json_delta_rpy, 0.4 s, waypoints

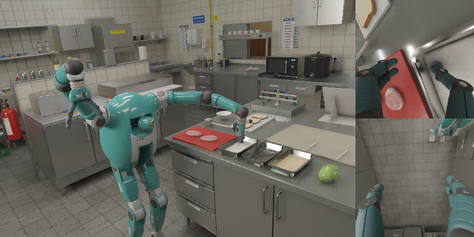R 386 -456 442, 0 0 -100, 0 100 0, 126, tips 0 -75 146, 12 74 147, -12 74 147. L 468 542 56, -38 32 -87, 77 -41 -49, 69, tips 0 44 146, 12 -43 146, -12 -43 147. Base. Camera 1518 -891 792, -72 62 -32, 67 74 -9

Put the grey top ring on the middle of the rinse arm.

{"right": {"position": {"x": 0.1, "y": 0.0, "z": 0.0}}, "left": {"position": {"x": 0.1, "y": 0.0, "z": -3.9}, "grip": 0.57, "thumb": {"thumb_x": 0.0, "thumb_y": 2.3, "thumb_z": -0.3}, "index": {"index_x": 0.0, "index_y": -0.1, "index_z": -0.1}, "middle": {"middle_x": 0.0, "middle_y": -0.1, "middle_z": -0.1}}, "base": {"forward": -0.2, "left": 0.0, "turn_left": 0.0}}
